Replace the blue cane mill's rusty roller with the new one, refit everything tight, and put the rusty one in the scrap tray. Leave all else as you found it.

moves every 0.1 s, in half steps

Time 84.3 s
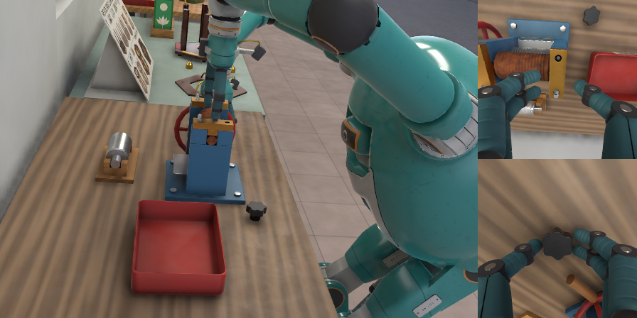C526 R503641576500600500583500444042t500470646i512530647m488529647e534570643 L503597503499600503510503401042t500530646i512471646m488471646e542534437

Rt500496500
hold
R500494500 L500508500
R500488500 L501518502500500498500
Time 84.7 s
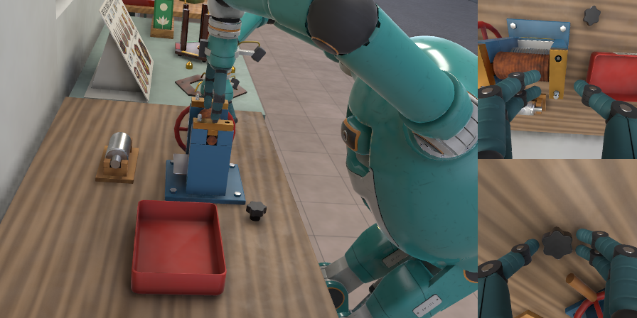C526 R503641576500600500583500444047t500468646i512532647m488531647e534570643 L503597503499600503510503401042t500530646i512471646m488471646e542534437

R500474500 L501526502
R500460500500502500500t500501500i500499500m500499500 L500528502t500499500e498502501
R501434496500514500500t500503499i500498499m500497499 L500524500t500490500i500508500m500509500e498502500
R504404491500530498500t500509498i500493499m500493499 L500516500t500488500i500511500m500512500
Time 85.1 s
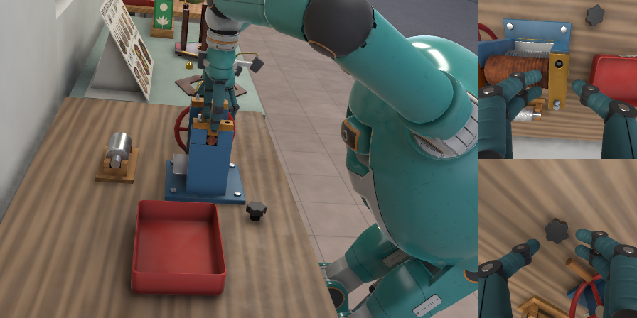C526 R503629575499600500578500438044t500469645i512530646m488530646e535566643 L503603503500600503510503401033t500525646i512474646m488475647e541536437

R508386485500550498500t500504499i500497499m500497499 L500510500t500487500i500511500m500512500
R512380476500572498500t500508498i500493499m500493499 Lt500494500i500510500m500506500
R516382469500582498500t500496501i500502501m500502501e491450471 Lt500500499i500504500m500500501
R517390463500578498500 Lt500491496i500504498m500506498
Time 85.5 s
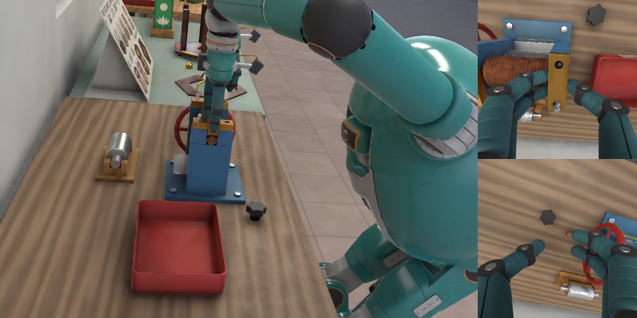C526 R506603570500600500536500407036t500474644i512527646m488526646e534557639 L503604503500600504510504401021t500520646i512482647m488481647e541536437

R516412467500562500500 L500498498t500478490i500512494m500515494
R512442476500540500500 L500492498t500468484i500521491m500523490
R507470487500520500500 L500478500t500468483i500524490m500525489
R503488495 L500466502
